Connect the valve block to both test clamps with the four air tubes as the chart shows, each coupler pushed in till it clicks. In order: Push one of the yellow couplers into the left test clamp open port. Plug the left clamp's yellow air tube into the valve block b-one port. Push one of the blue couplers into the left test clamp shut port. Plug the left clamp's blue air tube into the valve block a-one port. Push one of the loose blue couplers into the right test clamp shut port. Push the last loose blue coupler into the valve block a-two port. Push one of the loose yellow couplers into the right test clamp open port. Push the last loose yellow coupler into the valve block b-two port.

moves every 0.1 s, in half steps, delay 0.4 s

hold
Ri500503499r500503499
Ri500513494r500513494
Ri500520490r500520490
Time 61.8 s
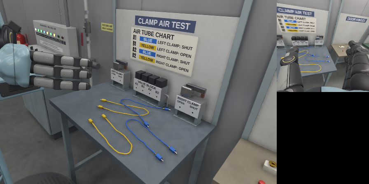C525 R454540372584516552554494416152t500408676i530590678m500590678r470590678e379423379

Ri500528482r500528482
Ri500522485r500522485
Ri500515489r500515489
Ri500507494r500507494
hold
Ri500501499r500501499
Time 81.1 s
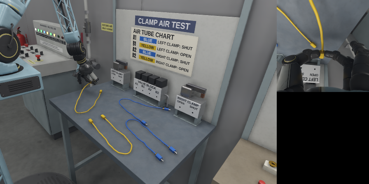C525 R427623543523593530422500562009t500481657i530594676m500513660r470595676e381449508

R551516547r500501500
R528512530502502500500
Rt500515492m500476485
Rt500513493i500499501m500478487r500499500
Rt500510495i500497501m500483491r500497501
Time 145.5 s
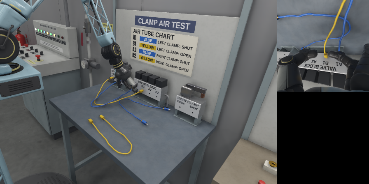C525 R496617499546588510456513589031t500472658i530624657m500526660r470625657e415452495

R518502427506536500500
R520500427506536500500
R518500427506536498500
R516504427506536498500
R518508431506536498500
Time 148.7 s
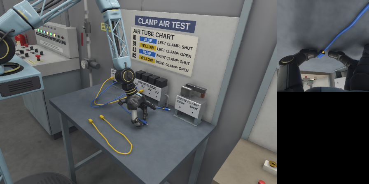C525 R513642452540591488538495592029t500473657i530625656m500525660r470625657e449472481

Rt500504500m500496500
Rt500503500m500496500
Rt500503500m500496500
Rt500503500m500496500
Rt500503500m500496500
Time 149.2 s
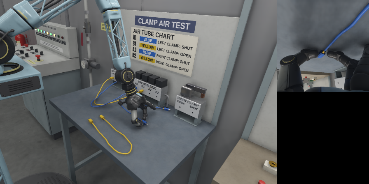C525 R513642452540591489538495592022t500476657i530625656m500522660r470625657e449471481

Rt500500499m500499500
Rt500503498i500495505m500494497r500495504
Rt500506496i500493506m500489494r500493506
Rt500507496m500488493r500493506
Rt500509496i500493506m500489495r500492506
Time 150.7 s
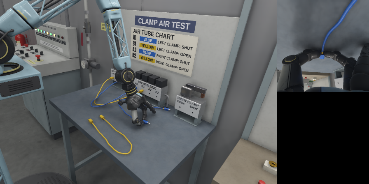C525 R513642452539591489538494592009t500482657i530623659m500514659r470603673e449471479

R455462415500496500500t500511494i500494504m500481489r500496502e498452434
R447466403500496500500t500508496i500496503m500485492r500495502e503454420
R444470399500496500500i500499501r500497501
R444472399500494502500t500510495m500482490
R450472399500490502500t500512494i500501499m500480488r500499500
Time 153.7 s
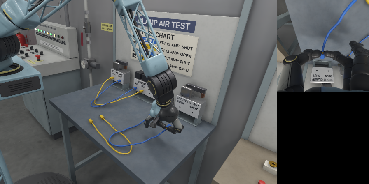C525 R543622417523593530422499562009t500482658i530592677m500514660r470592677e463467426

R566510566500496498500t500514492m500476484
R553516555t500515491m500474482
R534514534500498498500t500516491m500473481
R515506515t500514492m500475483
Rt500513493i500499500m500477485
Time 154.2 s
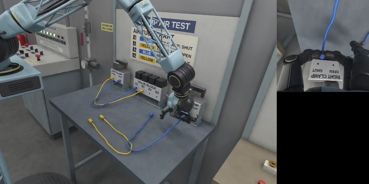C525 R563623437522593530419499559008t500482658i530594677m500514660r470594676e469478440

Rt500509495i500497501m500482489r500498501
R498500500t500507496i500498501m500486491
Ri500501500r500499501
R502500502r500501500
R512498507502506498500
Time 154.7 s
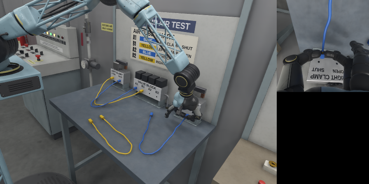C525 R568625442522593531419500559008t500482658i530593677m500514660r470593676e470482442

R517498513504510496500
R521498515504512496500i500501499m500485491r500501499
R519498515502508498500t500509496m500484490
R517500513502502498500
R513500511502494498500t500507496m500486491
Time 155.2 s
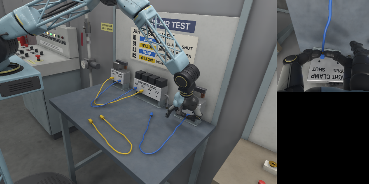C525 R570625443524592531421500561009t500482658i530594677m500514660r470593677e471483443

R512498507500492498500
R510498509500492500500
R507500510t500509496m500484490
R507500510t500511495m500481489
R507500510t500512494m500479487
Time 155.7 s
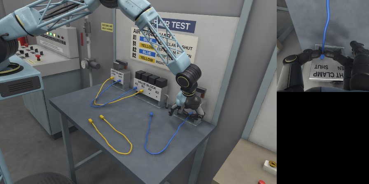C525 R574624446526591533421500562009t500482658i530595676m500514660r470594676e472485443

R507500510t500514492m500476484
Rt500515492m500474482
Rt500516491m500472481
hold
Rm500472480
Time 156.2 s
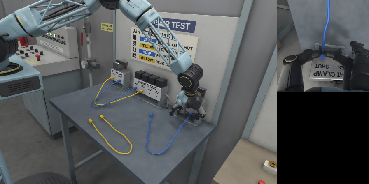C525 R575624446525591533420500560009t500482658i530595676m500514660r470594676e472486443

R506500508
R502500504
R500500500t500511494m500481488
Rt500503499m500495498
Rt500499500m500500501
Rm500501500
Rt500498500
R500502502m500500499
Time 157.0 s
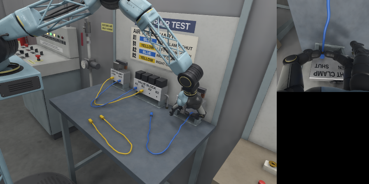C525 R575624446525591533420500560009t500482658i530595676m500514660r470594676e472486443

Rt500495500i500502499m500503499r500502499
Rt500491501i500513493m500508499r500513493
Rt500491500i500520489m500510499r500517491
Rt500496500i500520488m500507500r500521488
Ri500514490m500502501r500514491
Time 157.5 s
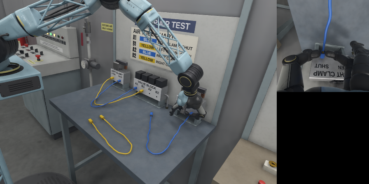C525 R575624446525591533420500560013t500480658i530595676m500517660r470594676e472486443

Ri500511491r500512491
Ri500508493m500499500r500509493
Ri500505496
R498500498i500503498
R492502496500502500500
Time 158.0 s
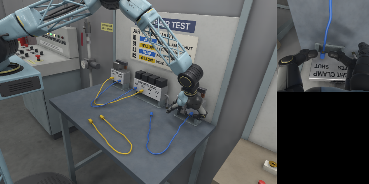C525 R575625446525591533420500560029t500473658i530617663m500526660r470616664e472486443

R486504493
R484506491498502500500
R488504491498502500500e498492494
R492502496e498494494
Re500498498
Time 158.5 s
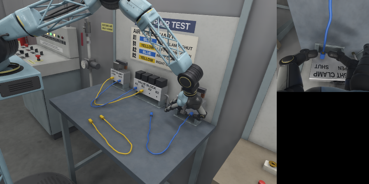C525 R574625446525591533421500561028t500473658i530624657m500525660r470624657e472485443

hold
Rt500502500m500498500
Rt500505500m500495500
hold
Rt500504500m500495500
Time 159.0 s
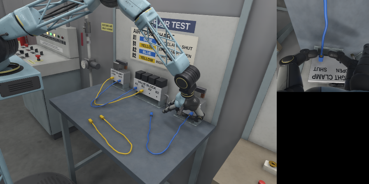C525 R571626444525591532421500562028t500473658i530624657m500525660r470624657e471484442

R500500500t500503500m500495500
Rt500503500m500495500
Rt500503500m500495500
Rt500504500m500495500
Rt500504500m500495500
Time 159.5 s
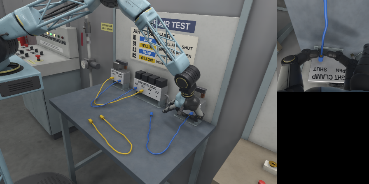C525 R571626444525591532421500562018t500478658i530624657m500519660r470624657e471484442

Rt500504500m500495500
Rt500504500m500495500
Rt500505499m500495500
Rt500505499m500495500
Rt500506499m500494499
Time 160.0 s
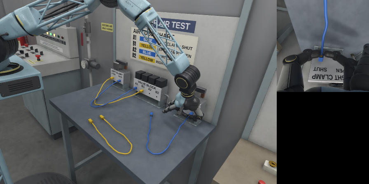C525 R572626444525591532421500562007t500482658i530624657m500512660r470624657e471484442

Rt500505497i500499501m500492496
Rt500512492i500493506m500482488r500496503
Rm500483489r500492507
Rt500508495i500492506m500488493r500492507
Rt500505497i500492506m500492496r500492506
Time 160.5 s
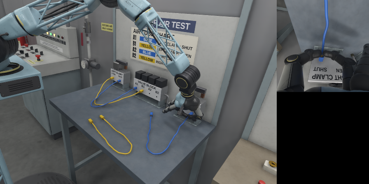C525 R572626444525591532421500562001t500485660i530624657m500509662r470624657e471484442

Rt500504498i500492506m500495498r500496503
R500498504r500499500
R502496506i500498501r500499500
R502494508i500501499m500494497
R503496510i500503498
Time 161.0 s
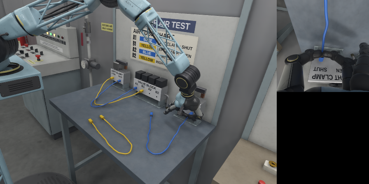C525 R572626444525591532421500562000t500486658i530614665m500508660r470614666e471484442

R505498510i500504497r500501499
R507498510r500502499
R509498513i500503498r500503498
R509498515
R511500515i500502499r500502499
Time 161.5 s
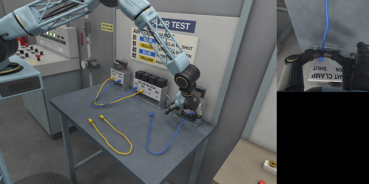C525 R572625445525591532421500562000t500486659i530613667m500508661r470613666e471484443

R509500515i500501499
hold
hold
R500500506r500501499
R496500500
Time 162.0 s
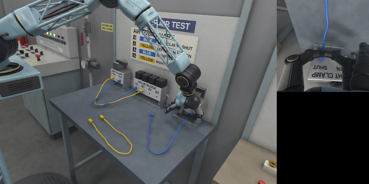C525 R573625446525591532421500562000t500486659i530616664m500508660r470617664e472485444

R496500500
R498500502500500502500r500499500
hold
hold
Rt500504497m500494497r500501500
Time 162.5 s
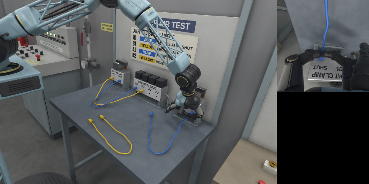C525 R573625446526591532421500562000t500485659i530617663m500508660r470618663e471485444

Rt500501498i500502498m500499498r500503498
Rt500494499i500505496m500508499r500505496
Rt500490500i500508494m500514499r500506494
R500500502t500490500m500515500r500506495
Rt500492500m500510501
Rt500496499
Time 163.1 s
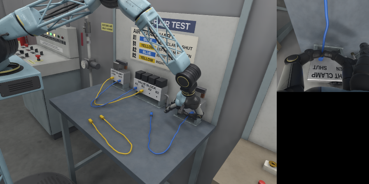C525 R572625446525591532421500562003t500484658i530618662m500510660r470619662e471485444

Rt500499499m500501500
hold
hold
hold
hold
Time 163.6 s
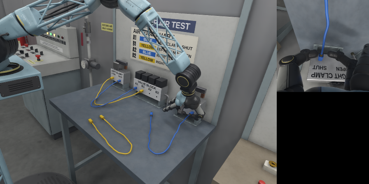C525 R572625446525591532421500562026t500474657i530625657m500524660r470625657e471485444

hold
R502498502
R500496502
R490476495500498500500
R476458491500492500500t500498500m500502500
R460458502502480500500t500497500m500503500e479454479
R445478517504468500500
R440494527504462500500
R440502529504460502500
R440508531504460502500
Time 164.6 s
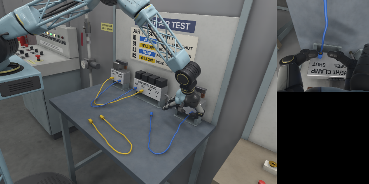C525 R569619445524591533419500559027t500474657i530625657m500524660r470625657e468479442

R442514529504460504500
R440514527504460504500
R440514529504460502500
R442514531504460502500
R442514529504460504500e502506498
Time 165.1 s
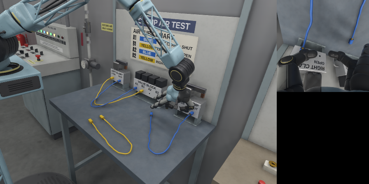C525 R554619453511590541404499528032t500472657i530625657m500527660r470625657e467474439

R440516533504460504500e502506502
R438518531502460504500e502506508
R438522533502462504500
R442524529502468504500
R463518518502480502500
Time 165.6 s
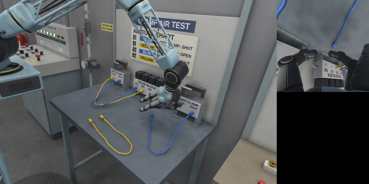C525 R538623461494589545400497492032t500472657i530625657m500527660r470625657e467475439

R486506507
hold
hold
R502526508494500500500t500501501m500498500
R501552514490498497500
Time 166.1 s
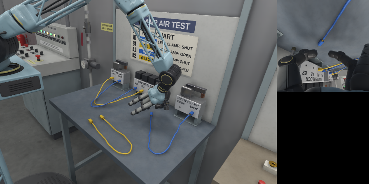C525 R525628467481588543406496466032t500472657i530625657m500527660r470625657e467476441

R501560516490498497500
R502548506492500498500t500501500
R500536500
R500530500
R500518500
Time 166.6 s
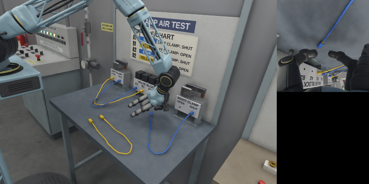C525 R526635469481590539406495466030t500472658i530625657m500525660r470625657e469481446

hold
hold
Rt500500501m500498500
Rt500503501m500495500
hold
